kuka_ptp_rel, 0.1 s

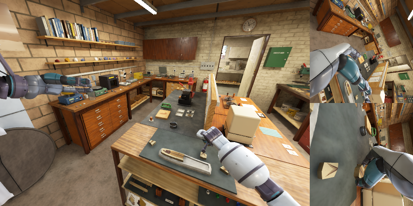R joints 49 34 -39 88 13 -63 -9, 847 -306 91, 34 -56 -76, 86 52 0, 31, tips 22 23 153, 22 92 155, 9 55 79. L joints 30 58 24 136 71 -78 120, 532 335 591, 55 -82 -14, -75 -56 35, 119, tips 21 14 152, 30 -130 154, 6 -130 154. Torso joints 563. Camera 127 11 699, 91 11 -39, 12 -99 0

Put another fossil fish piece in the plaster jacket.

R: PTP_REL {A1 0.29, A2 2.50, A3 -1.51, A4 1.18, A5 7.55, A6 3.67, A7 -7.12}
R: GRIP(15.5)
L: PTP_REL {A1 0.05, A2 0.02, A3 -0.07, A4 -0.01, A5 -0.02, A6 0.02, A7 0.02}
